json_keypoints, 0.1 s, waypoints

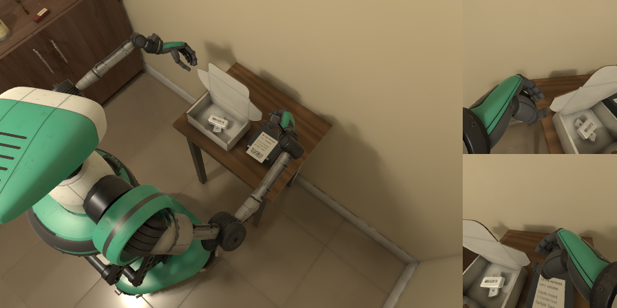R 607 -201 954, 0 72 -69, 100 -1 -1, 21, tips 15 29 124, 21 65 125, 4 65 125, -12 65 122, -28 68 110. L 607 194 956, 0 -72 -70, -100 0 0, 21, tips 15 -29 125, 21 -64 125, 4 -65 125, -13 -65 122, -27 -68 109. Base. Camera 56 -476 1998, 31 26 -92, 64 -77 0
{"right": {"points": [607.4, -287.5, 1037.5, 586.7, -200.9, 954.5, 627.3, -201.1, 954.1], "thumb": [14.9, 28.9, 123.9], "index": [20.9, 64.7, 125.4], "middle": [4.0, 64.5, 125.2], "ring": [-12.2, 65.2, 121.5], "little": [-27.9, 67.7, 109.5]}, "left": {"points": [606.9, 280.7, 1039.3, 586.4, 194.5, 955.9, 627.0, 194.5, 955.8], "thumb": [15.1, -29.0, 124.7], "index": [20.8, -64.4, 125.1], "middle": [4.2, -64.7, 125.0], "ring": [-12.7, -65.2, 121.8], "little": [-27.4, -67.9, 109.4]}, "base": [0.0, 0.0, 0.000]}

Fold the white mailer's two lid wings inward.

{"right": {"points": [607.6, -272.5, 1037.9, 590.4, -186.7, 954.0, 624.7, -186.9, 953.8], "thumb": [14.9, 32.9, 123.9], "index": [20.9, 59.7, 125.4], "middle": [4.0, 59.5, 125.2], "ring": [-12.2, 60.2, 121.5], "little": [-27.9, 61.7, 109.5]}, "left": {"points": [606.0, 267.3, 1038.9, 589.7, 180.8, 955.6, 623.1, 181.1, 955.4], "thumb": [15.1, -35.0, 123.6], "index": [20.8, -60.4, 125.1], "middle": [4.2, -60.7, 125.0], "ring": [-12.7, -60.2, 121.7], "little": [-27.4, -62.9, 109.4]}, "base": [-0.2, 0.0, 0.001]}
